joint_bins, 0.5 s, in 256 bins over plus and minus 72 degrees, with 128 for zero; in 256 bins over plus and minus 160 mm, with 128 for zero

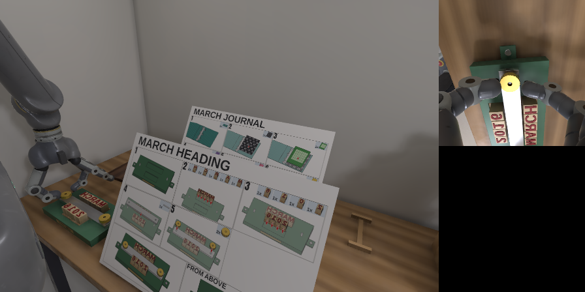R joints -81 47 -21 116 32 29 18, 277 420 842, 0 0 -100, 100 7 0, 25, tips 0 -26 158, 30 119 162, 0 23 160, -30 120 161. Torso joints 839. Base. Camera 159 -292 1265, 67 62 -42, 69 -73 2

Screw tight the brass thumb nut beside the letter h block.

145 125 149 127 94 121 64 42 128 128 128 128 130 125 128 128 128 128 130 126 129 128 128 128
